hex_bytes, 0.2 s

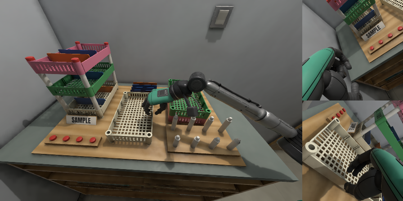R 12 331 312, -16 97 20, -98 -17 5, 21, tips 15 29 124, 23 65 125, 6 65 126, -10 40 66, -21 39 60. L -460 184 32, 0 100 0, -5 0 -100, 19, tips 17 -23 107, 17 -71 107, 7 -44 74, -10 -40 66, -21 -39 60. Base. Camera 1295, 1 64 76, 100 -1 0

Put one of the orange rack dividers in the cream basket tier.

82A7E48B97FA808801C6F800800800800800800800800800800800800800800800800800800800800800CD7800800800800800800800800800800800800800800800800800800
